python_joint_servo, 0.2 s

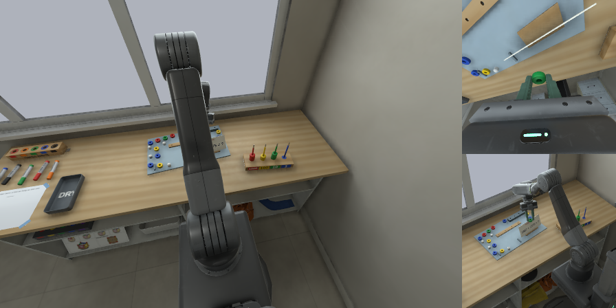R joints -3 54 68 9 82 18, 567 -2 159, -40 13 -91, -31 -95 0, 28. Torso joints 485. Base. Head -11 49. Camera -91 -15 764, 64 -13 -76, -20 -98 0
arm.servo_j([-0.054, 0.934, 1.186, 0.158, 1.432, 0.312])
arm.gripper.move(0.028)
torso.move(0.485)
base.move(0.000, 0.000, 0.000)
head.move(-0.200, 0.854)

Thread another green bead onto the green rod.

arm.servo_j([0.025, 0.909, 1.227, 0.106, 1.429, 0.225])
arm.gripper.move(0.000)
